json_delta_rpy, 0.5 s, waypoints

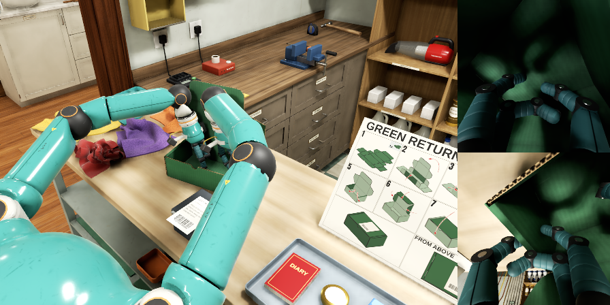R 641 -42 915, 17 -18 -97, 41 91 -10, 0, tips 0 -18 138, 12 19 148, -12 -22 97. L 653 84 878, 5 -29 -96, 58 79 -21, 1, tips 0 20 137, 12 -19 146, -12 22 97. Base. Camera -128 -489 1555, 71 44 -55, 51 -86 -2

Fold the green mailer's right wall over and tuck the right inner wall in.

{"right": {"position": {"x": 0.8, "y": 1.6, "z": -0.9}, "rotation": {"roll": -0.1, "pitch": 0.2, "yaw": 0.0}, "thumb": {"thumb_x": 0.0, "thumb_y": 7.4, "thumb_z": -3.9}, "index": {"index_x": 0.0, "index_y": -19.0, "index_z": -7.0}, "middle": {"middle_x": 0.0, "middle_y": 0.1, "middle_z": 0.5}}, "left": {"position": {"x": 1.4, "y": 1.1, "z": -13.6}, "rotation": {"roll": 0.9, "pitch": -0.2, "yaw": 0.1}, "grip": 0.07, "thumb": {"thumb_x": 0.0, "thumb_y": 1.7, "thumb_z": 0.5}, "index": {"index_x": 0.0, "index_y": -8.9, "index_z": 3.2}, "middle": {"middle_x": 0.0, "middle_y": 0.4, "middle_z": 0.2}}}
